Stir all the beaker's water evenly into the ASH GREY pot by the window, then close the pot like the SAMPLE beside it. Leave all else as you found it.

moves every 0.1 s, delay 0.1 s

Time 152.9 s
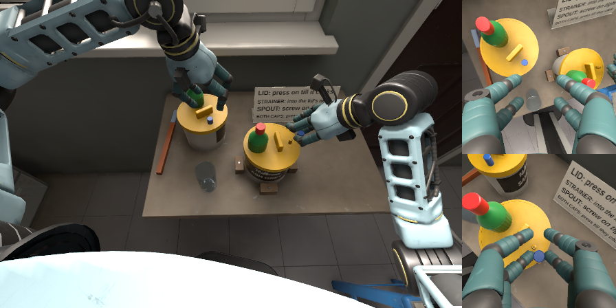C559 R540599331460582540570499571013t519485631i519514631m481515631r481485631e587603255 L487580336520596519596485475046t519531631i519469631m481469631r481531631e405547307

hold
R497503500m500496499
R499501499
hold
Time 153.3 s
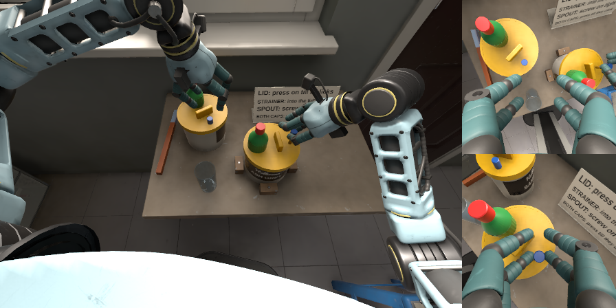C559 R537600332458582539567499574013t519485631i519514631m481515631r481485631e586603257 L487580336520596519596485475046t519531631i519469631m481469631r481531631e405547307

hold
Rr500503500
hold
hold
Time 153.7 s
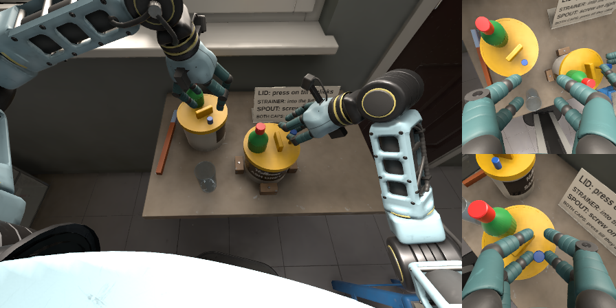C559 R537600332458582539567499574013t519485631i519514631m481514631r481485631e586603257 L487580336520596519596485475046t519531631i519469631m481469631r481531631e405547307

R500499498r500504499 L501500499
R500499497
hold
hold
